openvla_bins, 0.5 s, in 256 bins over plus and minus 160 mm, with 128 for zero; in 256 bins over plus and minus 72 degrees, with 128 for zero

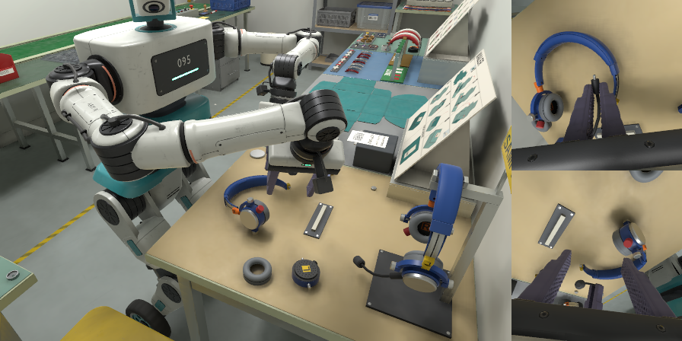R 74 39 726, -9 46 88, -100 -6 -7, 76. L 45 -13 915, -13 96 23, 65 -9 75, 10. Base. Camera 592, -1 -83 -56

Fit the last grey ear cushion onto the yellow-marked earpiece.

104 167 100 99 165 170 151 128 128 128 128 128 128 0 128 128 128
